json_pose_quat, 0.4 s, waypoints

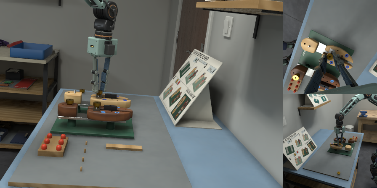R 504 360 931, 0 0 -100, 75 66 0, 24. Base. Camera 546 -853 1229, 9 96 -25, 99 -7 10
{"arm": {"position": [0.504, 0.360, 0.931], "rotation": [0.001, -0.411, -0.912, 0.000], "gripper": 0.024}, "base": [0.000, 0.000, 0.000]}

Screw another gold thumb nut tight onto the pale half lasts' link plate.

{"arm": {"position": [0.504, 0.359, 0.931], "rotation": [-0.002, -0.791, -0.612, 0.002], "gripper": 0.013}}
